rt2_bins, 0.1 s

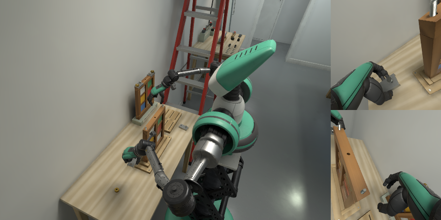R 468 -143 307, -1 1 -100, 81 58 0, 49, tips 15 15 125, 24 79 126, 6 79 125, -10 40 66, -22 39 60. L 395 275 211, -3 -5 -100, -100 -2 3, 32, tips 14 -22 124, 23 -69 125, 6 -69 124, -10 -43 56, -22 -41 51. Base. Camera -33 886 1158, 30 -72 -62, -90 -43 5

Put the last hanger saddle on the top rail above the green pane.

0 122 116 115 128 128 142 125 128 128 128 128 128 128 128 128 128 128 128 128 128 128 128 134 119 143 127 129 129 210 128 128 128 128 128 128 128 128 128 128 128 128 128 128 128 128 128 128
